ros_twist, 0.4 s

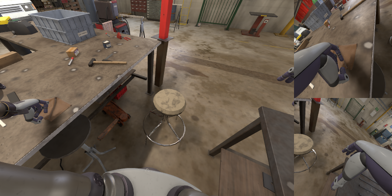R 353 -402 279, 0 0 -100, 93 -37 0, 106, tips 16 -12 136, 28 115 137, 6 116 138, -18 116 134. L 262 575 39, 0 0 -100, -93 -37 0, 4, tips 17 -32 113, 25 -70 115, 5 -36 98, -11 -30 88. Camera 48 11 503, 67 10 -74, 15 -99 0

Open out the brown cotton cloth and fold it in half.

right_twist: {linear: {x: 0.000, y: 0.000, z: 0.000}, angular: {x: 0.00, y: 0.00, z: 0.00}}
right_gripper: {position: 0.106}
right_thumb: {thumb_x: 0.000, thumb_y: 0.000, thumb_z: 0.000}
right_index: {index_x: 0.000, index_y: 0.000, index_z: 0.000}
right_middle: {middle_x: 0.000, middle_y: 0.000, middle_z: 0.000}
right_ring: {ring_x: 0.000, ring_y: 0.000, ring_z: 0.000}
left_twist: {linear: {x: -0.001, y: 0.004, z: -0.005}, angular: {x: 0.01, y: 0.00, z: -0.18}}
left_gripper: {position: 0.004}
left_thumb: {thumb_x: 0.000, thumb_y: 0.000, thumb_z: 0.000}
left_index: {index_x: 0.000, index_y: 0.000, index_z: 0.000}
left_middle: {middle_x: 0.000, middle_y: 0.000, middle_z: 0.000}
left_ring: {ring_x: 0.000, ring_y: 0.000, ring_z: 0.000}
